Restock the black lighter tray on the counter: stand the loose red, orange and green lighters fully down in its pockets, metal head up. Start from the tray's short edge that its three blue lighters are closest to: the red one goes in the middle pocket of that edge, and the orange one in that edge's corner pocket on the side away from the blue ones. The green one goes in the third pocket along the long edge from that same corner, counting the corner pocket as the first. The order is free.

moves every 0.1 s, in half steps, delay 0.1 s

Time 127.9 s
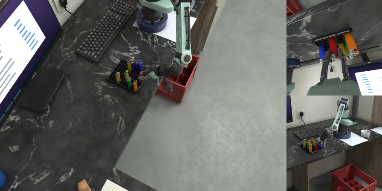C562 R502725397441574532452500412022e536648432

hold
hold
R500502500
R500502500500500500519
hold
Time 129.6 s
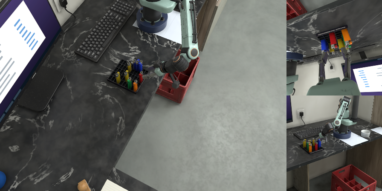C562 R508710394444577530452500412041e540642436

R514418492491500484500
R509440496494500485500
R504462498496500491500
R502480499
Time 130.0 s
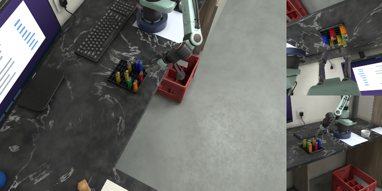C562 R510698393451583527453501412041e538634440

hold
hold
hold
hold
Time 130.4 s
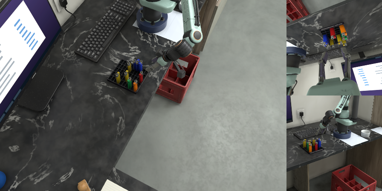C562 R510697393451583527453501412041e538633440

hold
hold
hold
hold
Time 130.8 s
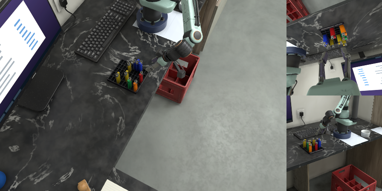C562 R510697393451583527453501412041e538633440

hold
hold
hold
hold
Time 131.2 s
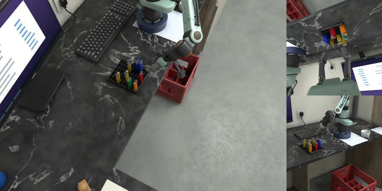C562 R510697393451583527453501412041e538633440

done
